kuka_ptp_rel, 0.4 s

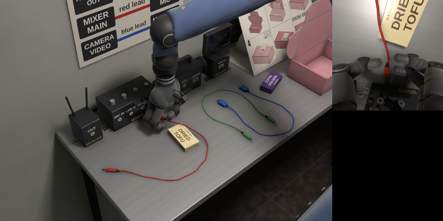R joints 99 17 -116 95 -66 7 60, 767 -1 2, 0 0 -100, -31 95 0, 24, tips 0 -24 158, 15 23 160, -15 23 160. Torso joints 704. Base. Camera -38 434 903, 64 -35 -68, -48 -88 0

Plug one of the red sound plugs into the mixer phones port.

PTP_REL {A1 -0.01, A2 0.07, A3 0.00, A4 0.00, A5 0.05, A6 0.05, A7 -0.19}
GRIP(16.1)
SET_thumb({thumb_x 0.0, thumb_y 5.6, thumb_z 0.3})
SET_index({index_x 0.0, index_y -4.3, index_z 0.4})
SET_middle({middle_x 0.0, middle_y -4.9, middle_z 0.3})
